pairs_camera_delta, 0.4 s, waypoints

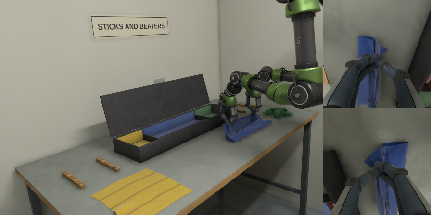R 539 24 1515, 8 97 24, 68 12 -72, 0, tips 0 1 143, 12 1 145, -12 2 145. L 342 73 1319, 8 97 24, -69 -12 72, 0, tips 0 4 146, 12 -5 147, -12 -4 147. Base. Camera 1295, -8 -97 -24

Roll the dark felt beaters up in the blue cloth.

R: position x=+11 y=-7 z=-12 rotation rx=+0.0 ry=+0.1 rz=-0.1 grip=+1 thumb thumb_x=+0 thumb_y=+23 thumb_z=-16 index index_x=+0 index_y=-20 index_z=-12 middle middle_x=+0 middle_y=-19 middle_z=-11 | L: position x=+15 y=-10 z=-17 thumb thumb_x=+0 thumb_y=-30 thumb_z=-19 index index_x=+0 index_y=+24 index_z=-14 middle middle_x=+0 middle_y=+24 middle_z=-14 | base forward=+0 left=+0 turn_left=+0.0
